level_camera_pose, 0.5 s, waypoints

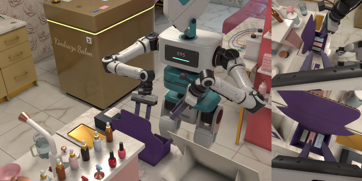R -15 1079 1379, -15 94 -30, -89 0 45, 44. L 142 950 1281, -51 84 17, 25 -5 97, 34. Base. Camera 1233, -2 53 84, 100 4 0
R496770595485594470411500545044 L535737570449584517525495597034 B500500500

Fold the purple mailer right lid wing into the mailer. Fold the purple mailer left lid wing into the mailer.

R478757603498598479400497493036 L524741567474597502518502598025
